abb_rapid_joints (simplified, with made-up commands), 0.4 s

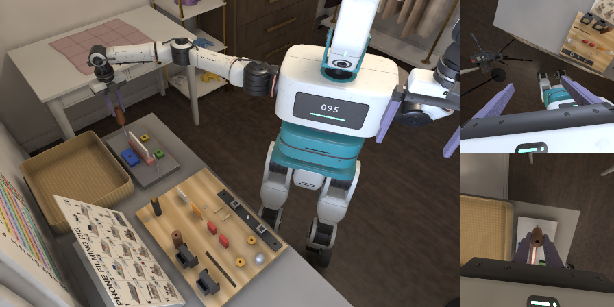R joints 92 109 -90 46 -92 91 -121, 90 -818 171, 0 0 -100, -85 52 0, 31. L joints 162 33 -117 90 147 -109 52, 325 182 536, 0 0 -100, 0 -100 0, 128. Torso joints 385. Base. Camera 915 -40 1052, -63 -22 -75, -32 95 -1
T_ROB_R: MoveAbsJ [92.2,108.7,-90.3,46.2,-91.9,90.6,-120.9], v10, fine, tool0;
T_ROB_R: g_MoveTo 30.8;
T_ROB_L: MoveAbsJ [161.7,33.1,-117.1,89.7,147.0,-108.7,51.8], v10, fine, tool0;
T_ROB_L: g_MoveTo 128.0;
Set_torso [385.0];
Set_base [0.0,0.0,0.0];

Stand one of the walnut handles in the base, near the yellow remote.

T_ROB_R: MoveAbsJ [92.8,108.5,-92.9,45.7,-90.4,89.3,-121.1], v30, fine, tool0;
T_ROB_R: g_MoveTo 26.0;
